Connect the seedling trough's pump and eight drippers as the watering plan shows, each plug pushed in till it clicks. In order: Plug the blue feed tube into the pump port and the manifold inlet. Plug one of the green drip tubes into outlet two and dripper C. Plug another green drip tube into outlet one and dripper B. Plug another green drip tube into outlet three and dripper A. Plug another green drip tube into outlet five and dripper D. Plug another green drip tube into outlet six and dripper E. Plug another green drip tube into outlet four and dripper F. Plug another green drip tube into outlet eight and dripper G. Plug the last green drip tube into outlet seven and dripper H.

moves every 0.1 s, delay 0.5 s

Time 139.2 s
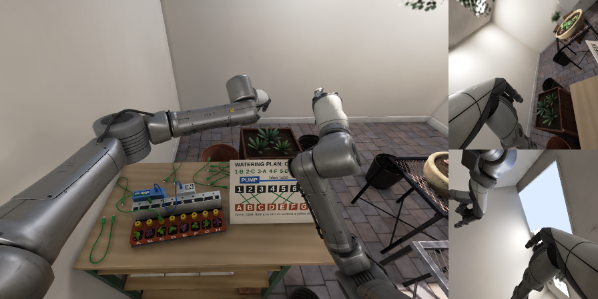C542 R576571382551541576475422558074t509490633i516613634m506547580r489543571e584635281 L530602422494591541422522441056t510499634i517400638m507453580r489457571e440564338 E500542

L470548494490488489500t502490496i500510491
L470548493490488489500t501492498i500509492
L471548492490488489500t501496499i501509495
L472549490490488489500i501509498
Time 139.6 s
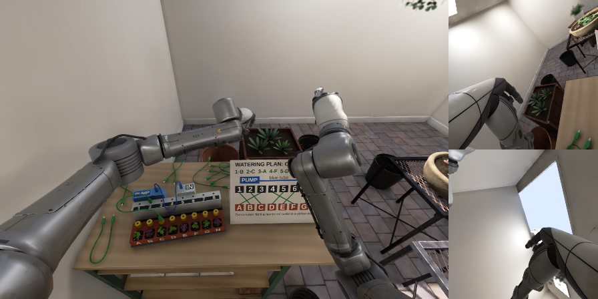C542 R576571382551541576475422558074t509490633i516613634m506547580r489543571e584635281 L519622420503596528437523426041t513486628i516405635m507453580r489457571e432579334 E500542

L474549489490487489500t500499500e493527481
L476550488490487489500t500498500i500505500
L478550488490488490500t501496500i501504500
L483551487491490491500
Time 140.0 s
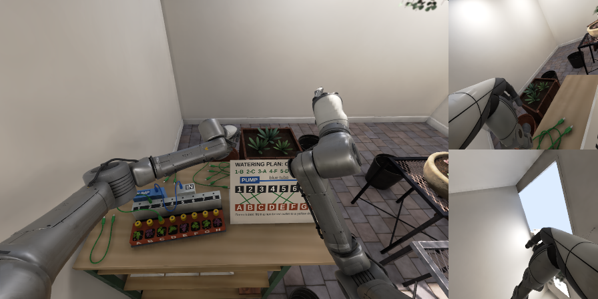C542 R576571382551541576475422558074t509490633i516613634m506547580r489543571e584635281 L508643418515598516455521413023t515475622i516418625m507453580r489457571e426594327 E500542

L486549488492490492500t500501500i500501500
L491545489493492493500t500495499i501507498m500500499r500500499
L495538491495494495500t500499500i500501500m500500501r499500500
L498530494497496497500t500497499i500503499m500500501r499500500
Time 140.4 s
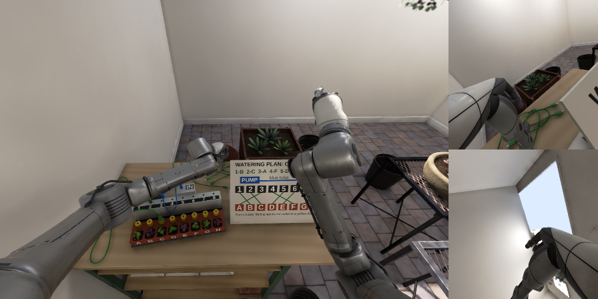C542 R576571382551541576475422558074t509490633i516613634m506547580r489543571e584635281 L498664413528596505474513404018t516474622i517427624m507453580r489457571e422606319 E500542

L499523495t500500501i499497501r500500501
L501512497500499500500
hold
hold
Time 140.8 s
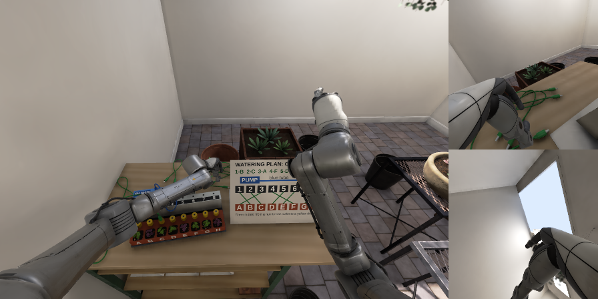C542 R576571382551541576475422558074t509490633i516613634m506547580r489543571e584635281 L494683409539592498487503401011t516470622i518432623m507453579r489457571e425615312 E500542

L499498499
L500499498
L506504494
L512510490
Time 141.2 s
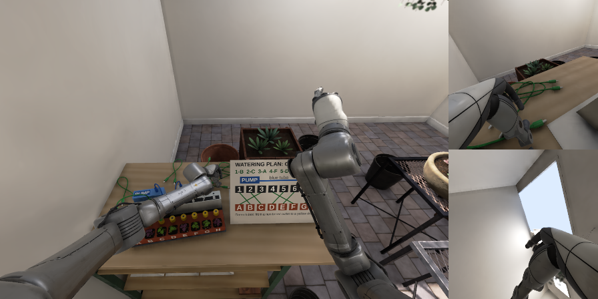C542 R576571382551541576475422558074t509490633i516613634m506547580r489543571e584635281 L494692407541591497490501401012t516469622i518430624m507453580r489457572e430618310 E500542

L512516490
L509519493
L504518495500501500500
L502513497
L499506499
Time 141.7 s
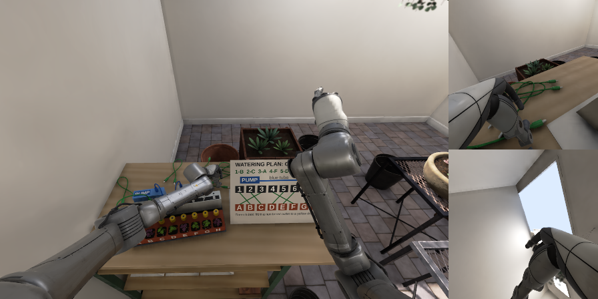C542 R576571382551541576475422558074t509490633i516613634m506547580r489543571e584635281 L495692407540591497490502401012t516469622i518429624m507453580r489457572e431619309 E500542

hold
hold
hold
Lt500499500i500502500
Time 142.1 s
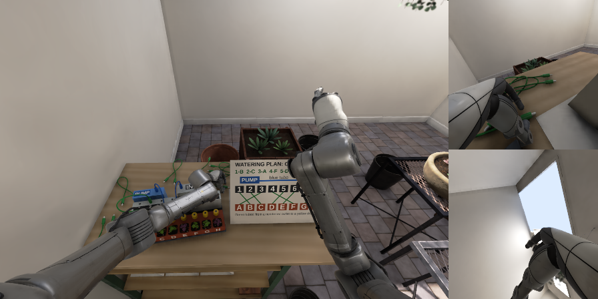C542 R576571382551541576475422558074t509490633i516613634m506547580r489543571e584635281 L499700404540591497489501401012t516469622i518429624m507453580r489457572e438620308 E500542

Lt501496500i501505500
hold
Li500505500
L499499498t500496501i500504501
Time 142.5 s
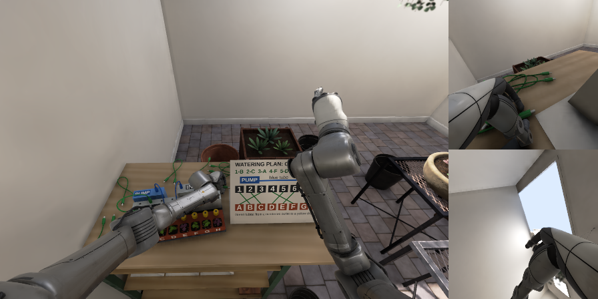C542 R576571383551541576475422558074t509490633i516613634m506547580r489543571e584635281 L499702405540591497489501401012t516469622i518429623m507453580r489457572e439620309 E500542

Li500504501
Lt501496500i501505500
Lt500498500i500505500
Lt501494498i501506497m500500499r500500499
Lt502483493i503516491m500500497r500500497
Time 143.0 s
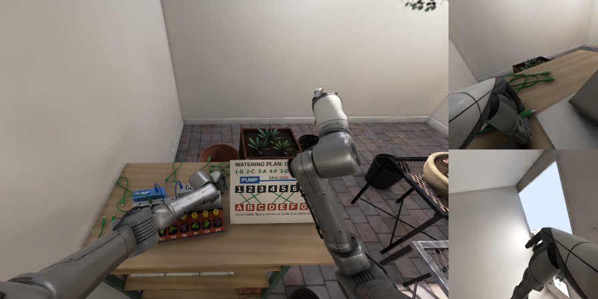C542 R576571383551541576475422558074t509490633i516613634m506547580r489543571e584635281 L499702405540591497489501401006t517466622i519434623m507453580r489457572e439620309 E500542

Lt503473487i505524483m500500496
Lt503471486i506526482r500500497
Lt502476489i504522486m500500497r500500497
Lt501482493i503517490m500500497r500500497
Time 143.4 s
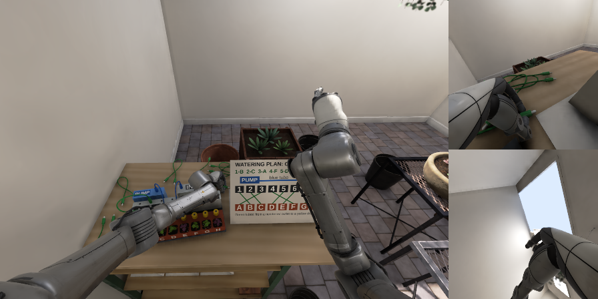C542 R576571382551541576475422558074t509490633i516613634m506547580r489543571e584635281 L499701405540591497489502401001t517463622i519438624m507453580r489457572e439620309 E500542

Lt501488496i502512494m500500497r500500497
Lt501488496m500500497r500499497
Lt501487496m500500497r500499497
Lt501487496m500500497r500499497
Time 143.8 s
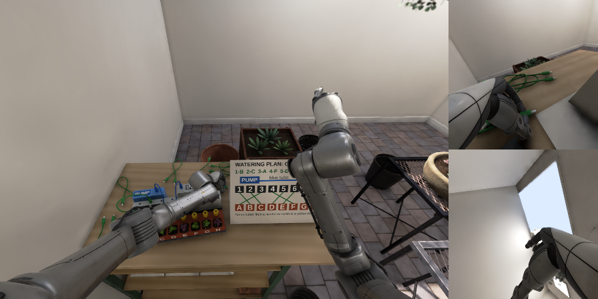C542 R576571382551541576475422558074t509490633i516613634m506547580r489543571e584635281 L499702404540591497489501401000t518461621i520439623m507453577r489457569e439620308 E500542

Lt501487495m500500497r500499497
Lt501487495m500499497
L500494498t501487495r500499499
L500487498500501500500t501487495m500498499r500498499
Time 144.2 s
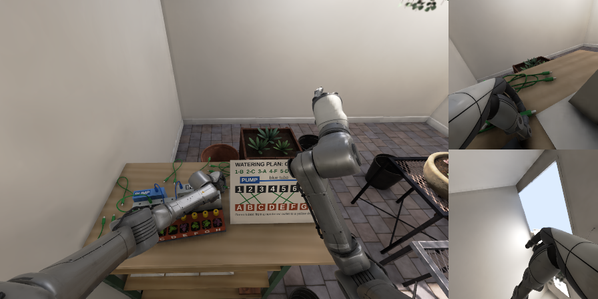C542 R576571382551541576475422558074t509490633i516613634m506547580r489543571e584635281 L499702404540591497489501401000t518461622i520439623m507453573r489456565e439620308 E500542

L498480498500503501500t501487495e483493507
L497476498499505502500t501486495i502514493
L496473499498507502500t502483493i503517491
L497471499497509502500t502480491i504519488
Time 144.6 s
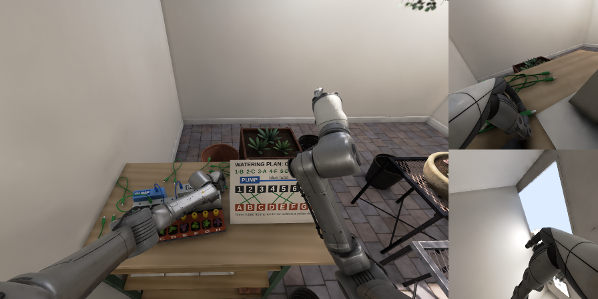C542 R576571382551541576475422558074t509490633i516613634m506547580r489543571e584635281 L499702404540591497489501401000t518461622i520439623m507453569r489455561e439620308 E500542

L496468499497511503500t503477489i505522486
L496464499497512504500t503474488i505524484
L495461499497515505500t503472486i506526482
L495460500497517505500t503472486
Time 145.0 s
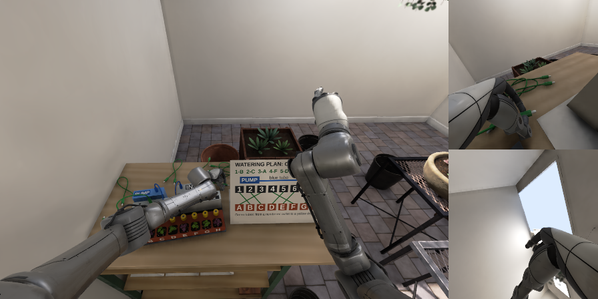C542 R576571382551541576475422558074t509490633i516613634m506547580r489543571e584635281 L498695404539592495486501401000t518461622i519439623m507451568r489453560e432619310 E500542

L495462501497519505500t503472486
L495465502497519505500t504472486
L496468503498520504500t504472485
L497470504499520503500t504472485
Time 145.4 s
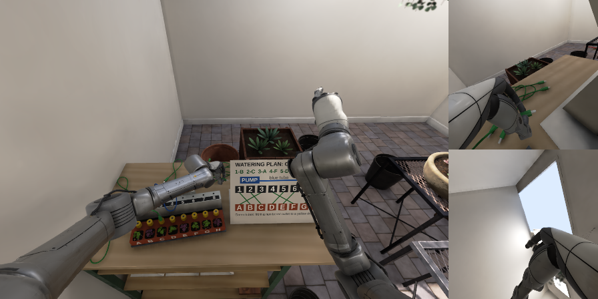C542 R576571382551541576475422558074t509490633i516613634m506547580r489543571e584635281 L497683404533593487472497404000t518460622i519439623m507451568r489453560e424610316 E500542

L499471504500520503500t504472485
L500471505502520503500t504472486
L501471505503519502500t504472486
L501472504504519501500t504472485
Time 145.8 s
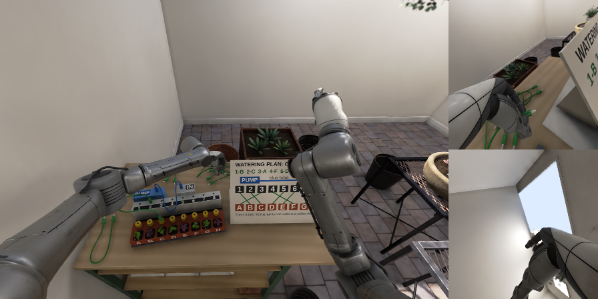C542 R576571382551541576475422558074t509490633i516613634m506547580r489543571e584635281 L494669404522595477450491414000t518460622i519439623m507451568r489453560e420596324 E500542

L502473504505519500500t503474487i505524484
L503473504506518499500t502479490i504519488m500500499r500500499
L504472504507518499500t502485493i503514492m500499498
L504473504508517499500t501488495i502512494m500500499e513482507
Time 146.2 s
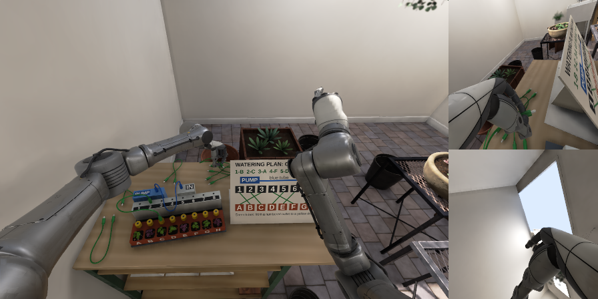C542 R576571382551541576475422558074t509490633i516613634m506547580r489543571e584635281 L493657406511596473428489431000t518460622i519439623m507451568r489453560e424586330 E500542

L505472503510517499500t501488495
L506472503511516498500t502486494i500513493r500500501
L507473502511515497500t502487495i502512494
L508473501512514497500t502487495m500500501
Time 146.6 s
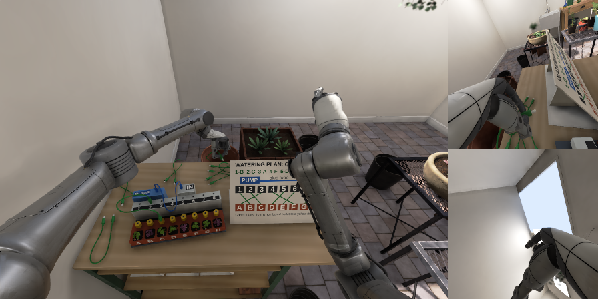C542 R576571382551541576475422558074t509490633i516613634m506547580r489543571e584635281 L494647409504598479413493452000t518460622i519439623m507451568r489453560e428580333 E500542

L509473500513514497500t501487495
L510474499514513497500
L512474497514512497500
L512475496515511497500t502486494i500514492
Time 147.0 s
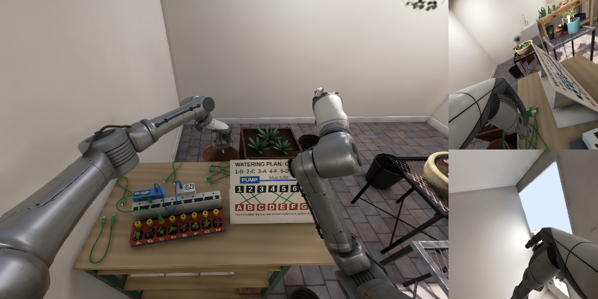C542 R576570382551541576475422558074t509490633i516613634m506547580r489543571e584635281 L496636412502600492403500474000t518461622i520439623m507451567r489453559e430574335 E500542

L513476496516510496500t502487495i500512494
L515477495516510496500t502486494i502513493
L516477493517509496500e491498499
L518478492517508497500e492499498
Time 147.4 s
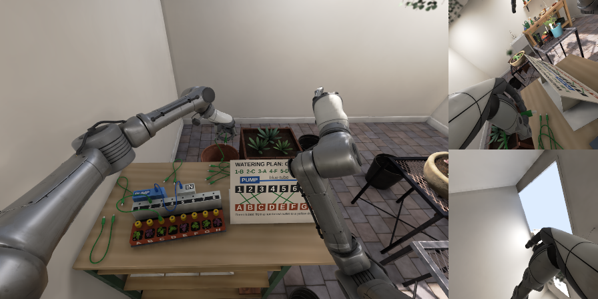C542 R576570382551541576475422558074t509490633i516613634m506547580r489543571e584635281 L501625414506599509400507495000t518461622i521439624m507451568r489453560e427571335 E500542

L519478490518506497500t502484494i503515492
L520480488518506497500i503514492
L521482487519505496500i503515492
L523482487519504497500t503481492i504517490
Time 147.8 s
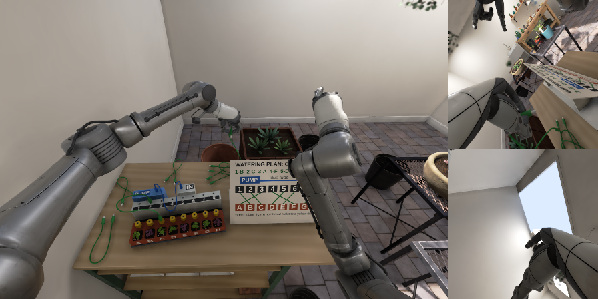C542 R576570382551541576475422558074t509490633i516613634m506547580r489543571e584635281 L507615414513595530401510512000t518461622i519439624m507451568r489453560e422571335 E500542

L526483485519502497500t503479490i504520488
L528485483519501497500t504476488i505522485
L529487480519500497500t504473486i506525483
L529488480519500497500t504472485i506525482
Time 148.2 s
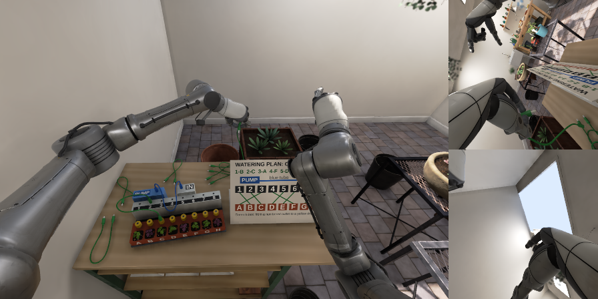C542 R576570382551541576475422558074t509490633i516613634m506547580r489543571e584635281 L515606411521584551403509524000t518461622i519439624m507451568r489453560e418572334 E500542

L526489481517500497500t504472485i506525483
L522491483515499497500t504472485
L519493485512499498500t504472485
L516495487510498498500t504472485
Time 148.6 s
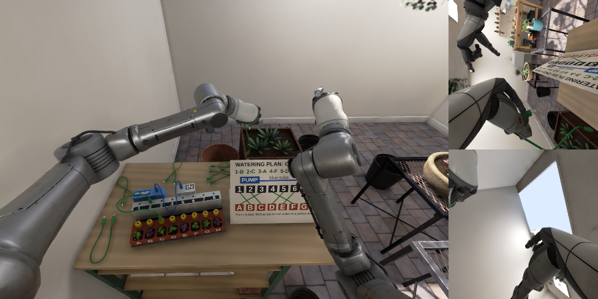C542 R576570382551541576475422558074t509490633i516613634m506547580r489543571e584635281 L526599407526567570405506530000t518460622i519439623m507451568r489453560e418577332 E500542

L514495489509499498500t504474487i505523485
L511496490507499499500t503479490i504519489
L506496493505499499500t503479490m500500499
Lt502485493i502514493r500500499
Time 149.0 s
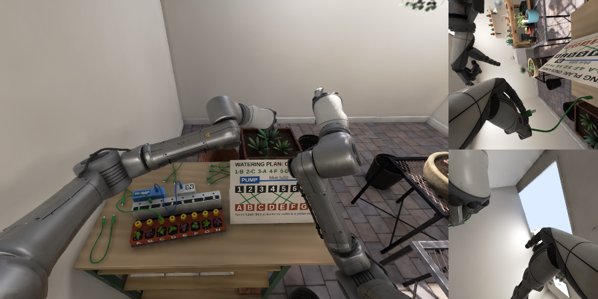C542 R576570382551541576475422558074t509490633i516613634m506547580r489543571e584635281 L537593400528547584405502530000t518460622i519439623m507451568r489453560e424589329 E500542

Lt502487495i502511495
hold
L499499499i502512494r500500501
hold
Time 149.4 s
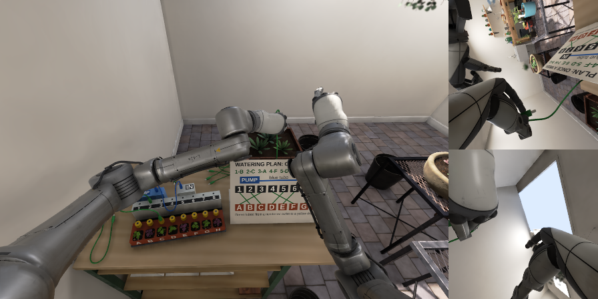C542 R576571382551541576475422558074t509490633i516613634m506547580r489543571e584635281 L543591396527536589404500529000t518460622i519439623m507451568r489453560e430596326 E500542

hold
hold
hold
hold
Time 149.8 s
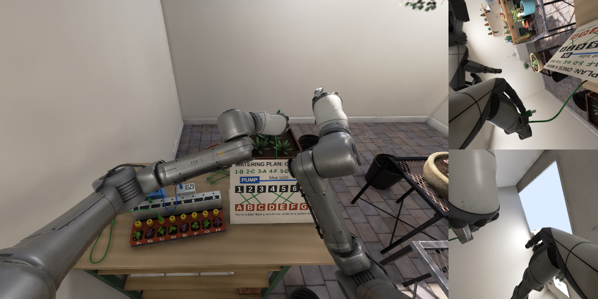C542 R576571382551541576475422558074t509490633i516613634m506547580r489543571e584635281 L544591396527534590404500528000t518460622i519439624m507451567r489453559e431598326 E500542

hold
hold
B500500502
B500500510
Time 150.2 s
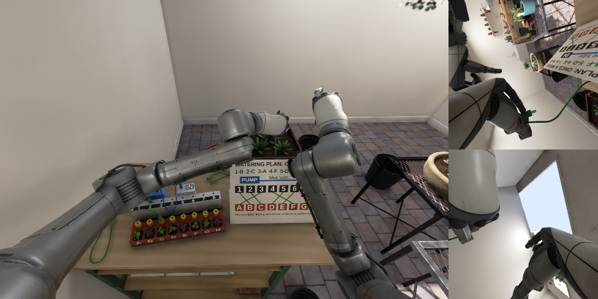C542 R576571382551541576475422558074t509490633i516613634m506547580r489543571e584635281 L544591396527534590404500528000t518460622i519439624m507451567r489453560e431598326 E500542

B500500522
B500500536
B500501548
B500501558
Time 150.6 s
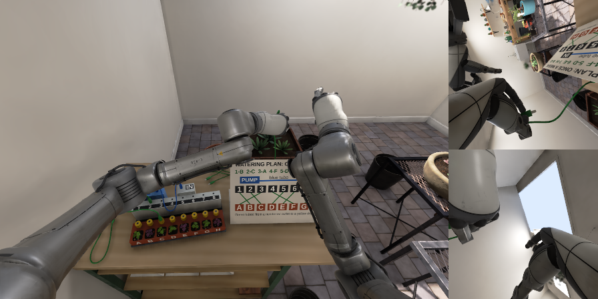C542 R576571382551541576475422558074t509490633i516613634m506547580r489543571e584635281 L544591396527534590404500528000t518460622i519439624m507451567r489453560e431598326 E500542

B500501567
B500501574
B500501578
L499499498 B500501580
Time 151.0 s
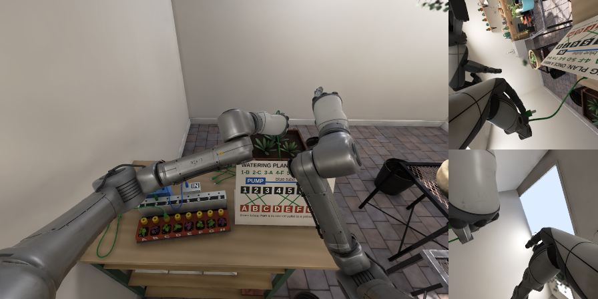C542 R575571382550541576475422558074t509490633i516613634m506547580r489543571e583635281 L543591396526534590404500528000t518460622i519439624m507451567r489453560e430598326 E500542

B500501580
B500501578
B500501573
B500501566
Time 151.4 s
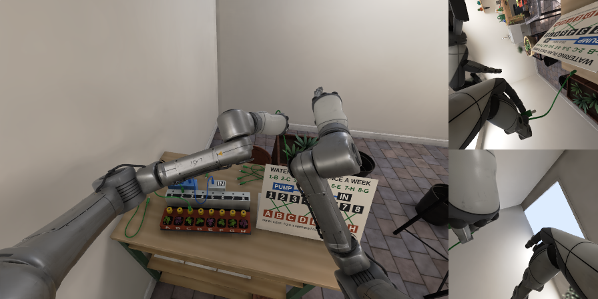C542 R576571382551541576475422558074t509490633i516613634m506547580r489543571e584635281 L543591396527534590404500528000t518460622i519439624m507451567r489453560e431598325 E500542

B500501558
B500500547
B500500535
B500500522
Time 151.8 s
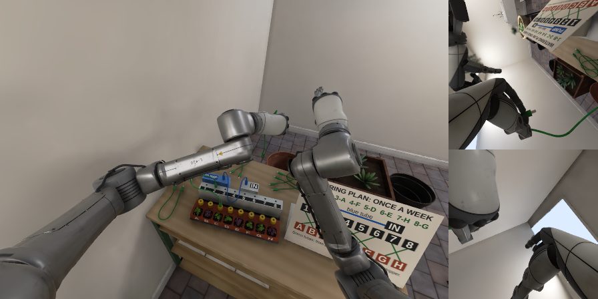C542 R576571382551541576475422558074t509490633i516613634m506547580r489543571e584635281 L544591396527534590404500528000t518460622i519439624m507451567r489453560e431598325 E500542

hold
hold
hold
hold
